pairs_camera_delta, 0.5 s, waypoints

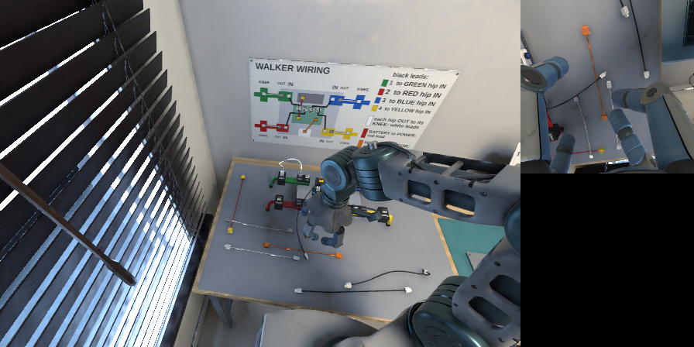R 165 163 666, 0 66 75, -89 34 -29, 69, tips 0 -72 161, 20 0 158, 0 16 158, -79 0 162. Base. Camera 806, 0 -66 -75

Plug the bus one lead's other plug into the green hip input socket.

position x=+0 y=+0 z=+0 grip=+20 thumb thumb_x=+0 thumb_y=-21 thumb_z=-3 index index_x=-1 index_y=+0 index_z=+0 middle middle_x=+0 middle_y=+0 middle_z=+0 ring ring_x=+30 ring_y=+0 ring_z=+3 | base forward=+0 left=+0 turn_left=+0.0
